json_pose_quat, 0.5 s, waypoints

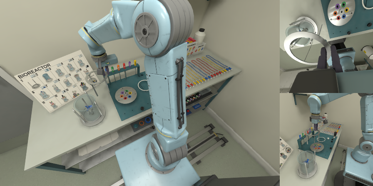R 497 116 322, 1 0 -100, -3 -100 0, 11. Base. Camera 8 151 711, 56 -28 -78, -45 -89 0
{"arm": {"position": [0.497, 0.116, 0.322], "rotation": [0.002, 1.000, -0.015, 0.005], "gripper": 0.011}, "base": [0.000, 0.000, 0.000]}

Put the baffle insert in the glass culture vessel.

{"arm": {"position": [0.498, 0.226, 0.310], "rotation": [0.000, 0.997, 0.077, 0.007], "gripper": 0.000}}
